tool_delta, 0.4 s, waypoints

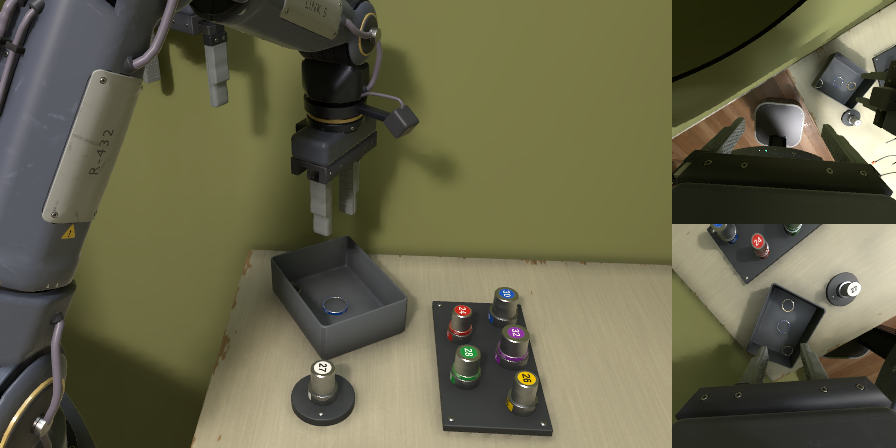R 0 436 695, 0 100 0, -54 0 -84, 46. L -181 300 772, 0 100 0, 78 0 -62, 110. Camera 586, 0 54 84, 100 0 0

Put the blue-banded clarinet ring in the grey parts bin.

R500500494500500500500 L500500500500500500500
